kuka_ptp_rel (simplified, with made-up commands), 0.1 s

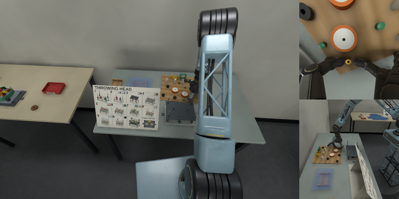R joints 10 51 -14 101 22 30 5, 686 -235 831, 0 0 -100, 73 -68 0, 24, tips 0 -25 158, 30 124 157, 0 22 160, -30 124 157. Torso joints 569. Base. Camera 15 194 1714, 61 -8 -79, -12 -99 0

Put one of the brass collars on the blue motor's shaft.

GRIP(15.6)
SET_thumb({thumb_x 0.0, thumb_y 1.2, thumb_z -0.9})
